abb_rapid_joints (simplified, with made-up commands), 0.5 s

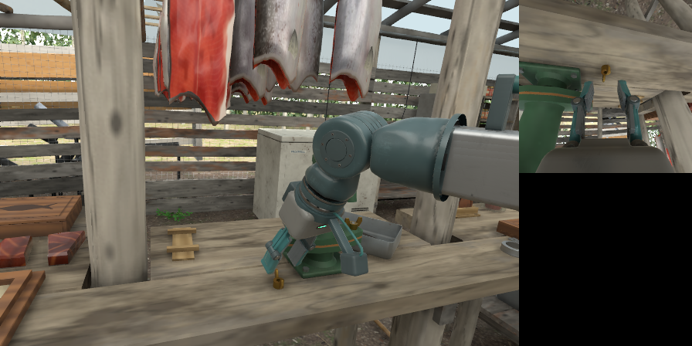R joints -6 90 93 99 -7 -63 16, 806 47 52, 47 -7 -88, 15 99 0, 40. Torso joints 623. Base. Camera 501 384 297, 72 -65 -23, -66 -75 6
MoveAbsJ [-5.5,90.0,93.1,99.3,-7.5,-62.7,15.9], v10, fine, tool0;
g_MoveTo 40.3;
Set_torso [623.5];
Set_base [0.0,0.0,0.0];

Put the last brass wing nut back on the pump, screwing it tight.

MoveAbsJ [-5.6,88.2,95.1,101.3,-7.6,-61.4,16.1], v20, fine, tool0;
Set_base [0.0,0.1,0.0];
